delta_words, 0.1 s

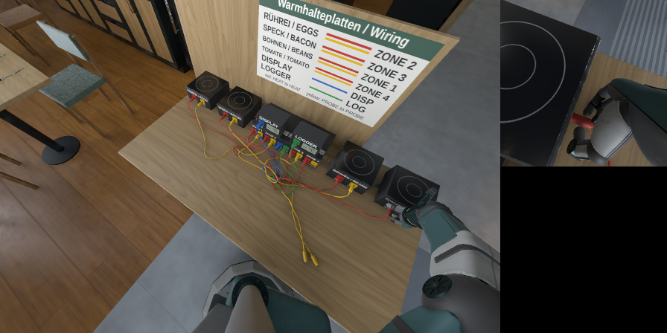R 552 753 203, -20 76 62, 58 60 -55, 12, tips 17 28 106, 17 66 108, 6 44 73. Base. Head 108 62. Camera 1579, 0 88 47, 100 0 0

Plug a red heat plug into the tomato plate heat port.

R right 2 up 6 near 5 tipaway 0 open 1t500500500i500500500m500500503 B500500500
